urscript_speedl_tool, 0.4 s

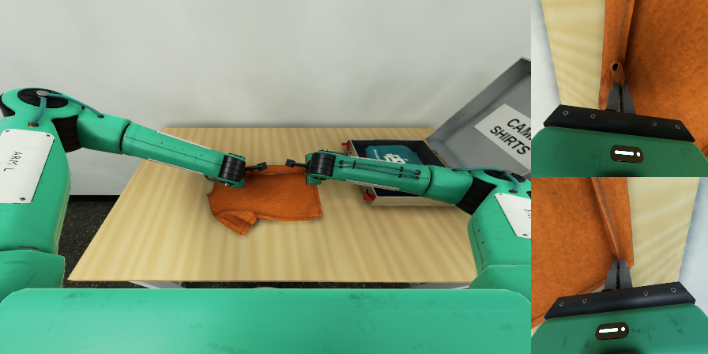R 176 556 491, 3 80 59, 0 -59 80, 3. L -99 545 467, 0 80 60, -1 60 -80, 4. Base. Head 0 50. Camera 581, 0 77 64, 100 0 0

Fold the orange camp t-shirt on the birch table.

speedl(in_tool([-0.001, -0.005, 0.002, -0.05, 0.00, 0.00]), a=5) # right
rq_move(255) # right
speedl(in_tool([0.001, 0.009, 0.005, 0.05, 0.00, -0.01]), a=5) # left
rq_move(240) # left
set_base([0.000, 0.000, 0.000])
set_head([0.00, 0.00])
